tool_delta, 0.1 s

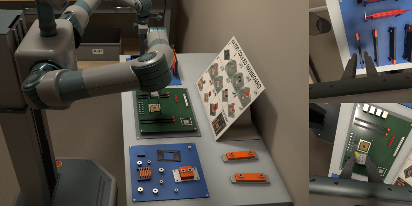R 29 880 1205, -1 100 -2, 97 1 26, 34. L -33 940 1655, 0 100 0, 10 0 -99, 23. Base. Camera 1863, 2 61 79, 100 -4 0

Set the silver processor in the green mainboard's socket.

R524512539499502518495 L500500500 B500500500
